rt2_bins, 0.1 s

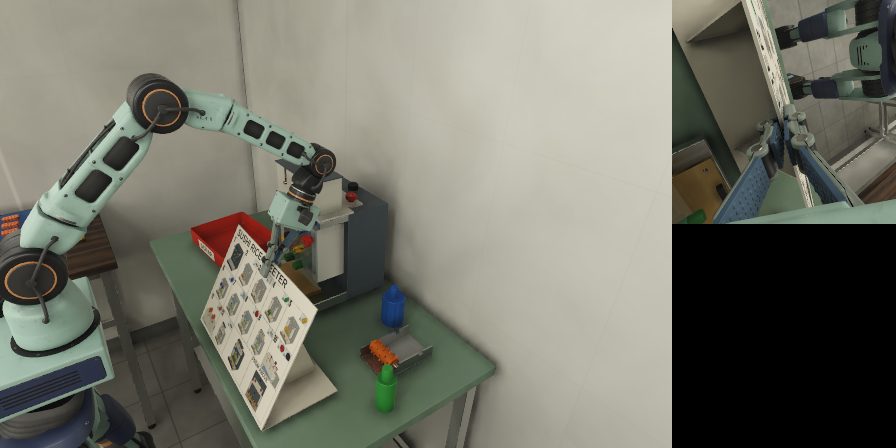R 462 -24 256, -49 1 -87, -87 0 49, 2. Base. Camera 133 -830 841, 48 74 -48, 84 -54 0

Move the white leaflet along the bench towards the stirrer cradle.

0 128 118 131 128 128 128 255 128 128 128
